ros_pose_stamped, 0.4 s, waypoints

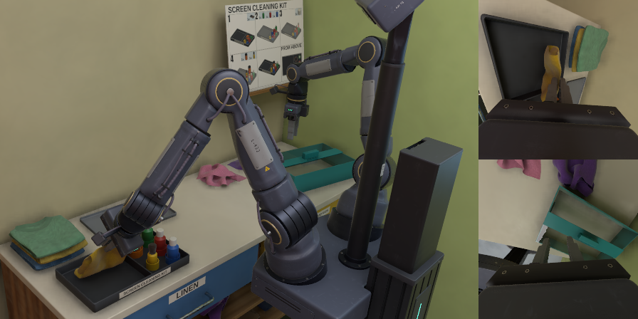R 453 -319 192, 0 0 -100, 34 -94 0, 34. L 395 481 106, 65 1 -76, 76 1 65, 5. Base. Camera -549 1070 854, 61 -68 -41, -72 -69 7
right_pose: {position: {x: 0.4529, y: -0.3186, z: 0.1919}, orientation: {x: 0.985, y: 0.174, z: -0.002, w: 0.001}}
right_gripper: {position: 0.0340}
left_pose: {position: {x: 0.3950, y: 0.4814, z: 0.1062}, orientation: {x: 0.659, y: 0.669, z: 0.246, w: 0.242}}
left_gripper: {position: 0.0046}
base: {forward: 0.0000, left: 0.0000, turn_left: 0.000}

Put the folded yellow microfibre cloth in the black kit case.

right_pose: {position: {x: 0.4529, y: -0.3185, z: 0.1919}, orientation: {x: 0.985, y: 0.174, z: -0.002, w: 0.000}}
left_pose: {position: {x: 0.3671, y: 0.4812, z: 0.0709}, orientation: {x: 0.659, y: 0.669, z: 0.246, w: 0.241}}
left_gripper: {position: 0.0060}
base: {forward: -0.0001, left: 0.0000, turn_left: 0.000}
